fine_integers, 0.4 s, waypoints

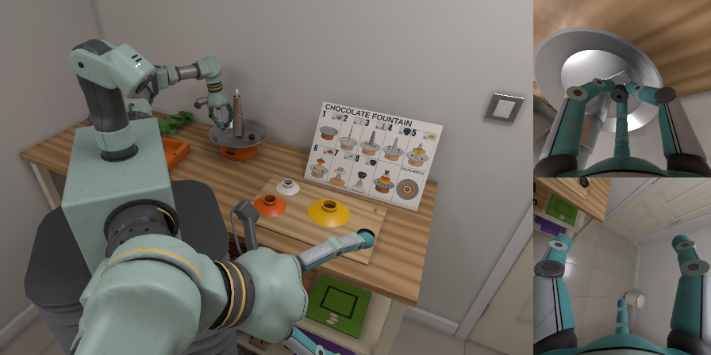R 259 -403 447, 80 19 -57, 46 -81 36, 142, tips 0 -82 147, 71 41 147, -71 41 147. L 357 674 121, 10 -10 -99, -72 68 -14, 20, tips 0 15 146, 17 -10 146, -17 -10 146. Camera 103 -636 820, 26 76 -59, 95 -32 0
25944,-40285,44653,25375,9227,13980,14210,0,-8181,14669,7075,4072,14674,-7074,4072,14674,35729,67429,12124,-12290,28330,-2085,2000,0,1471,14620,1699,-994,14625,-1678,-1012,14608

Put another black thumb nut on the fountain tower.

25800,-40317,44671,25370,9218,13984,14210,0,-8180,14669,7073,4070,14675,-7073,4070,14675,37060,68260,11528,-12281,28263,-1948,526,0,491,14184,221,-268,13924,-357,-402,13992
